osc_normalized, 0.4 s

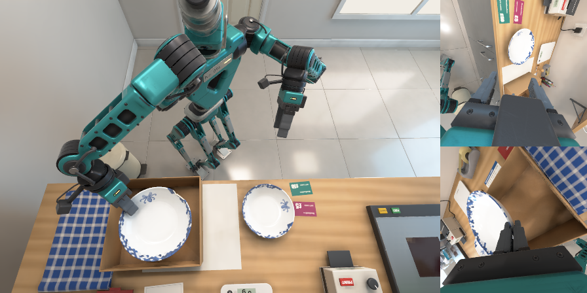R 269 -532 218, 45 -9 -89, -88 -24 -42, 8. L 423 -51 247, 36 -53 -77, 43 -63 64, 70. Camera 492 -421 805, -27 31 -91, 72 69 2

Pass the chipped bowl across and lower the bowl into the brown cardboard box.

[-0.004, -0.007, -0.104, 0.053, 0.005, -0.084, 1.00, 0.000, 0.000, 0.000, 0.000, 0.000, 0.000, -0.49]
